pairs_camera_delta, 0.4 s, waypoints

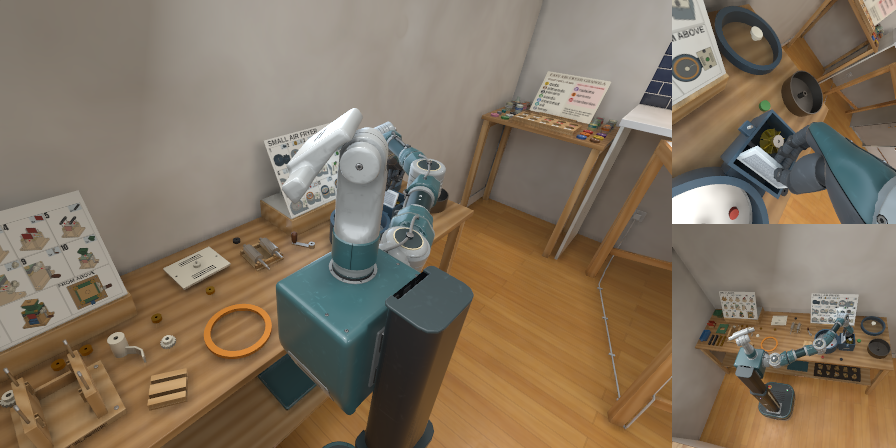R 200 -142 1374, -12 96 24, 64 -12 76, 3, tips 14 39 125, 23 57 125, 7 56 125, -10 43 56, -22 42 51. Base. Camera 815, 5 -83 -55

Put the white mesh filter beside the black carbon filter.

position x=+4 y=+1 z=+3 rotation rx=-0.1 ry=+0.4 rz=-0.6 grip=-3 thumb thumb_x=+1 thumb_y=+17 thumb_z=-6 index index_x=-1 index_y=-7 index_z=-3 middle middle_x=-1 middle_y=-8 middle_z=-4 ring ring_x=+0 ring_y=+0 ring_z=+0 little little_x=+1 little_y=-1 little_z=+0 | base forward=+0 left=-1 turn_left=+0.0
